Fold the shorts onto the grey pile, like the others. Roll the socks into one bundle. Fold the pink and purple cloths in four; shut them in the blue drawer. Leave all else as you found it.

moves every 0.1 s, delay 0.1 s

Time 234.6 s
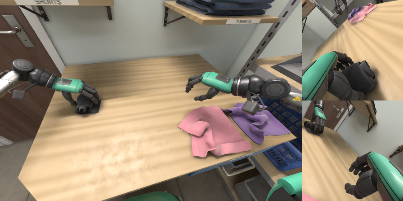C547 R545579332467590529432456558030t515524624i521570625m504569625r487571622l472572609e629545238 L429602335520598503404521484075t515497625i521407625m504407625r487409622l472408608e394562251 E488536

Lt500498500i500504500m500504500r500501500l500501500
Lt500497500i500501500m500502500r500503500l500502500
Lt500493500i500504500m500503500r500504500l500503500
Lt500491500i500505500m500503500
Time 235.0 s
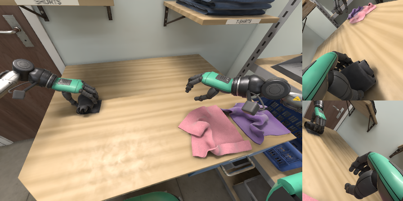C547 R545579332467590529431456558030t515524624i521570625m504569625r487571622l472572609e629545238 L429602335520598503404521484069t515494625i521411625m504410625r487411622l472411609e394562251 E488536

Lt500490500i500506500m500504500r500503500l500502500
Lt500491499i500506500m500505500r500504500l500504500
Lt500491499i500506500m500506500r500506500l500505500
Lt500494499i500505500m500506500r500507500l500506500
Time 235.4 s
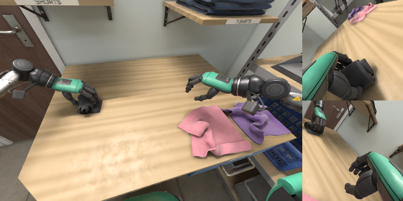C547 R545579332467590529432456558030t515524624i521570625m504569625r487571622l472572609e629545238 L429602335520598503404521484053t515484625i521417625m504414625r487416622l473415609e394562251 E488536

Lt500495499i500506499m500506499r500507500l500506500
Lt500498500m500505500r500506500l500506500
Lt500497500i500504500m500504500r500505500l500505500
Lt500499500m500503500r500504500l500504500
